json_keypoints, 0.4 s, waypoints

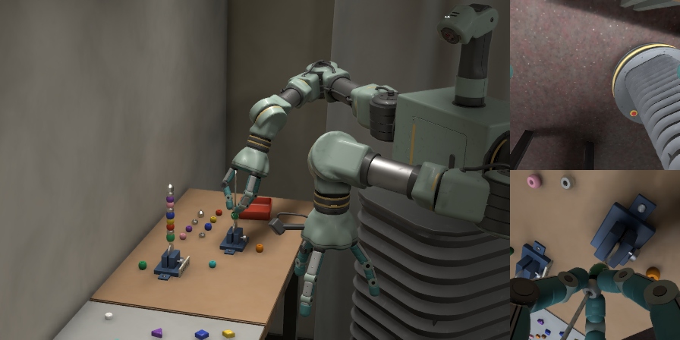R 333 -432 104, 43 12 -90, -66 72 -22, 12, tips 0 -15 147, 9 6 146, -14 8 147. L 495 170 202, 0 0 -100, 0 -100 0, 142, tips 0 82 147, 71 -41 147, -71 -41 147. Base. Camera 1225 1135 844, -49 -81 -34, -86 51 2
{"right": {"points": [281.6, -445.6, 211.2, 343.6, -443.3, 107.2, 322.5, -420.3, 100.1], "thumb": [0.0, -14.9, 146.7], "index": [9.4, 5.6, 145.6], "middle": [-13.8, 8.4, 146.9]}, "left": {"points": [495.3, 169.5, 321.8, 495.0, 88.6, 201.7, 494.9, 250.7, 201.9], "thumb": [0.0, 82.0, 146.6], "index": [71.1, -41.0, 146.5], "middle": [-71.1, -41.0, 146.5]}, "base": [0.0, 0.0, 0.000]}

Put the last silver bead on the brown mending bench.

{"right": {"points": [280.7, -445.5, 304.1, 338.9, -439.0, 198.9, 325.6, -424.4, 194.4], "thumb": [0.0, -7.6, 143.4], "index": [3.7, 2.2, 142.4], "middle": [-4.5, 2.0, 141.9]}, "left": {"points": [495.0, 169.8, 321.9, 494.9, 88.7, 201.9, 494.8, 250.8, 201.9]}, "base": [0.1, 0.2, 0.000]}
